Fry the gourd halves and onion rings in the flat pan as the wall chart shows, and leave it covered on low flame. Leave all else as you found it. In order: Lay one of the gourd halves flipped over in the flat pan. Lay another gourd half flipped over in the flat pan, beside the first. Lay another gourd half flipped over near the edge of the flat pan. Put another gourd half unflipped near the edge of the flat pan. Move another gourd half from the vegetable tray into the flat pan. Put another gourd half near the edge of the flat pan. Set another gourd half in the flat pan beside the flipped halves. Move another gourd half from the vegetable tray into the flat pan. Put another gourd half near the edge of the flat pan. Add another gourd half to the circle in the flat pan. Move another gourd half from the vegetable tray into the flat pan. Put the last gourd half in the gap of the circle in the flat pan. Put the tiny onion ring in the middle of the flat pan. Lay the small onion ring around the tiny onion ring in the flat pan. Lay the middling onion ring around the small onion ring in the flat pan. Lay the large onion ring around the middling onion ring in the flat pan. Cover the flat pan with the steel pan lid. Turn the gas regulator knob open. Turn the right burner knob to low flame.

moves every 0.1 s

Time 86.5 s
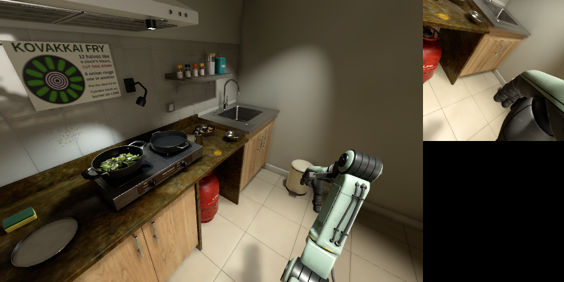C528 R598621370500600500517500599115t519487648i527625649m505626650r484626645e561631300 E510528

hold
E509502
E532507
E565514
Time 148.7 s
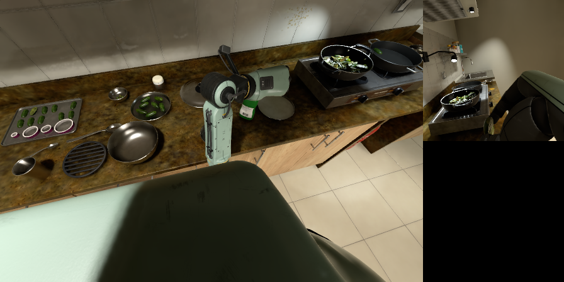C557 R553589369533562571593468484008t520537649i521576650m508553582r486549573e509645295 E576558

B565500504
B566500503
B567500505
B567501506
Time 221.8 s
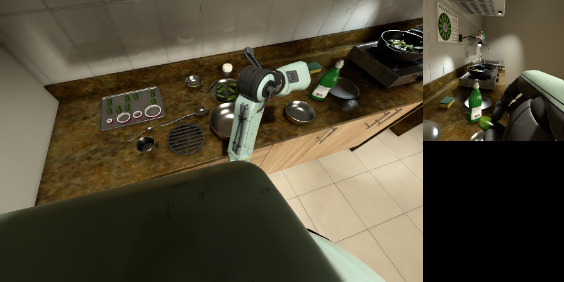C558 R567595374521577561594467510009t524536629i524574631m508554575r486552568e523642298 E576558

B528500502
B531500502
B535500502
B537500502
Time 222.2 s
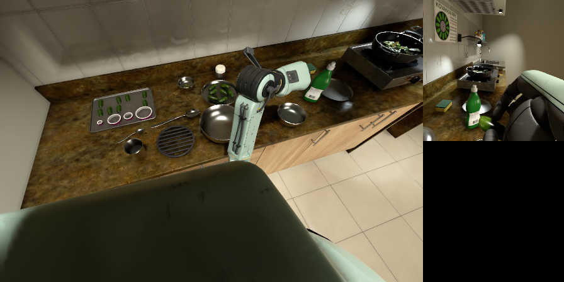C557 R567595374521577561594467510009t524536629i524574631m508554575r486552568e523642298 E576558

B540500503
B543500503
B546500503
B548500503
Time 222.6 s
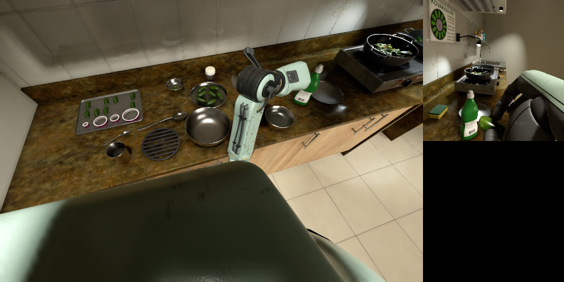C557 R567595374521577561594467510009t524536629i524574631m508554575r486552568e526642299 E576558

B550500504
B552500504
B554500504
B556500504
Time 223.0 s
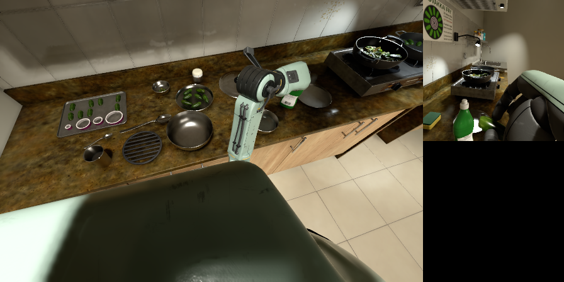C558 R567595374521577561594467510009t524536629i524574631m508554575r486552568e523642298 E576558

B558500504
B560500504
B562500505
B563501505
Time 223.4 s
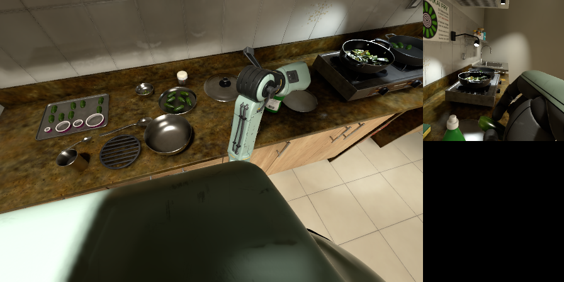C558 R567595374521577561594467510009t524536629i524574631m508554575r486552568e523642298 E576558

B564501505
B565500503
B566500502
B567500504
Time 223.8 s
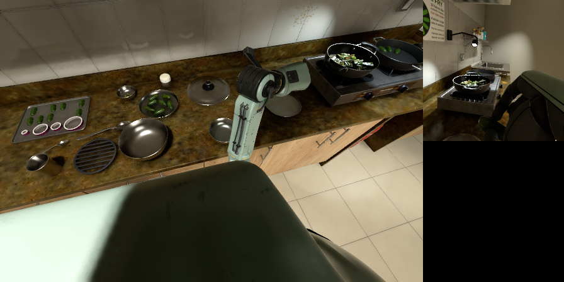C558 R567595374521577561594467510009t524536629i524574631m508554575r486552568e523642298 E576558

B568501505
B567501505
B567500504
B568500503
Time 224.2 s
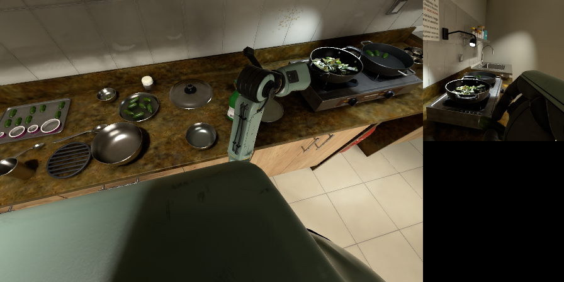C558 R567595374521577561594467510009t524536629i524574631m508554575r486552568e523642298 E576558

B568500505
B567500505
Rt499505498 B566500504
B566501505
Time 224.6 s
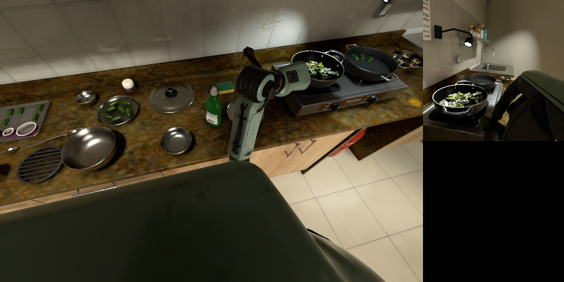C558 R567595374521577561594467510009t524536629i524574631m508554575r486552568e523642298 E576558

B565501505
B564500503
B563500502
B562500504
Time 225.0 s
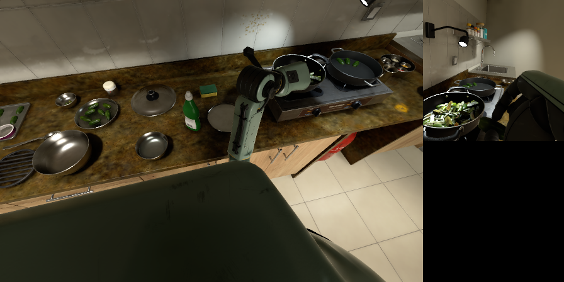C558 R567595374521577561594467510009t523536629i524574631m508554575r486552568e523642298 E576558

B560500505
B557500504
B556500504
B554500504
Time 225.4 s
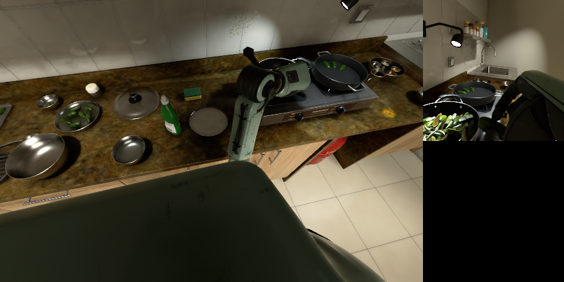C558 R567595374521577561594467510009t523536629i524574631m508554575r486552568e523642298 E576558

B552501504
B550501504
B548500502
B545500501
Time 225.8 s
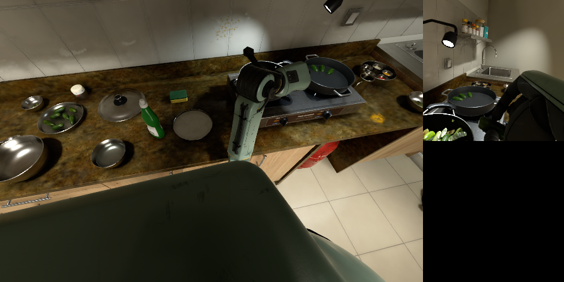C558 R567595374521577561594467510009t523536629i524574631m508554575r486552568e523642298 E576558

B543500502
B539500503
B537500503
B534500503
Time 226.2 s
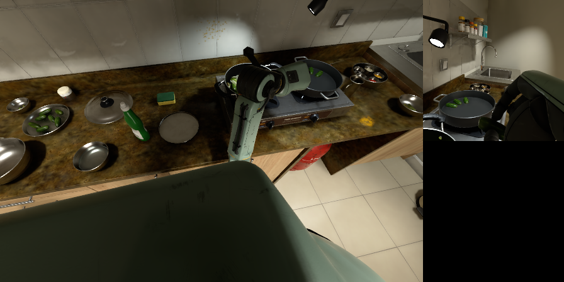C558 R567595374521577561594467510009t523536629i524574631m508554575r486552568e523642298 E576558

B531500502
B527500502
B524500502
B521500501
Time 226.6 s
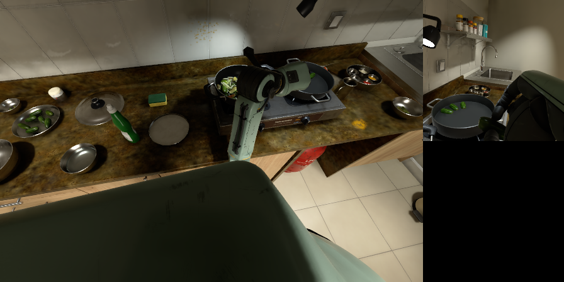C558 R567595374521577561594467510009t523536629i524574631m508554575r486552568e524642299 E576558

B518500501
B515500501
B511500501
B508500501
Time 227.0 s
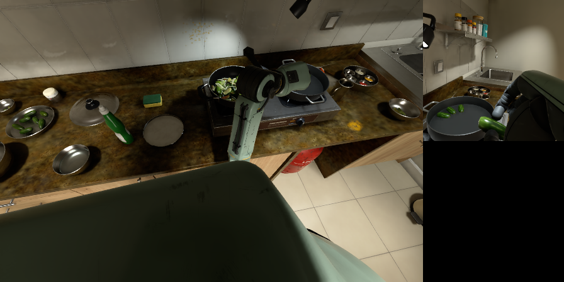C558 R567595374521577561594467510009t523536629i524574631m508554575r486552568e522642298 E576558

B505500500
hold
hold
hold
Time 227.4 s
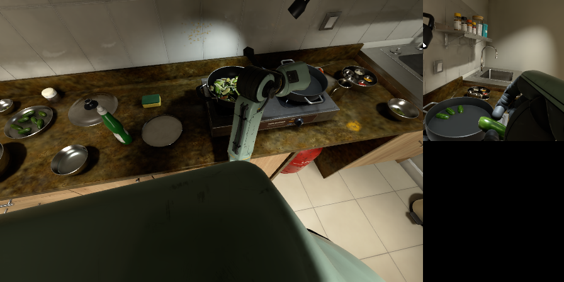C558 R567595374521577561594467510009t523536629i524574631m508554575r486552568e523642298 E576558

R507505516497497500500
R515512533494493500500
R521517544492491500500t501506498i500495497
R523518550491489500500t502507498i501494497
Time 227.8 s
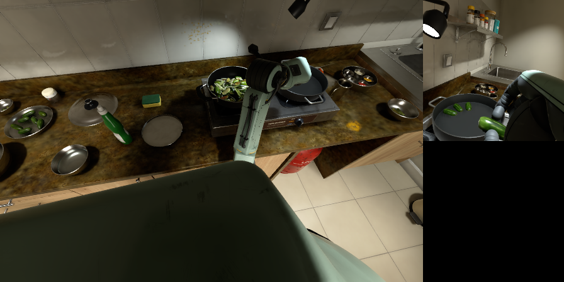C558 R572600386516582556592468521009t523536629i524573631m508554575r486552568e527639302 E576558

R524518552491488500500t502508497i501493497
R524518551492488501500t501510496i501492496
R523517549493489501500i501491495
R522516547494490500500t501511495i502490495
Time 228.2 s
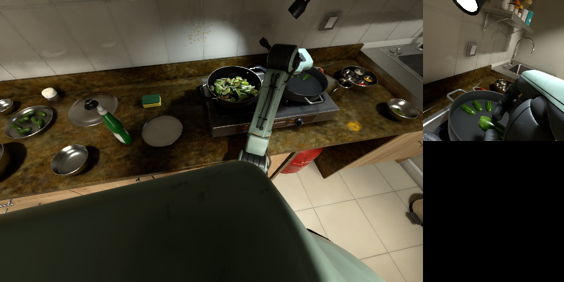C558 R582608408506589545587474541009t524536630i524573631m508554575r486552568e536629310 E576558

R520515543494490500500
R519514539495491500500
R518513537495491500500
R516514533496492500500
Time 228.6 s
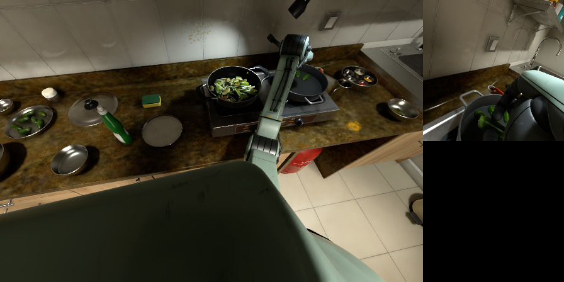C558 R590615425499593536581479555008t524536630i524573630m508554575r486552568e544617317 E576558

R514515529497493500500
R513516527497494500500
R510521519498496500500
R505529508
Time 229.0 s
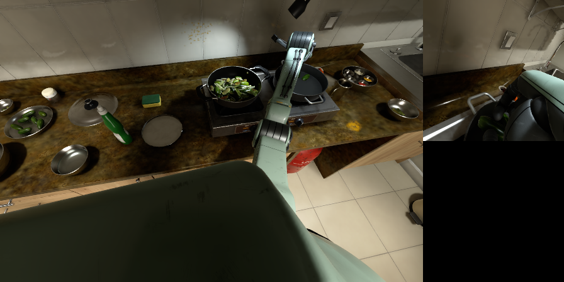C558 R595623436495595530575484564008t524536630i524573630m508554575r486552568e548606322 E576558

R502529502
R500523500501500499500t500511495i501491496
R500516500t500508496i501494497
R500512500t499506497i500496498
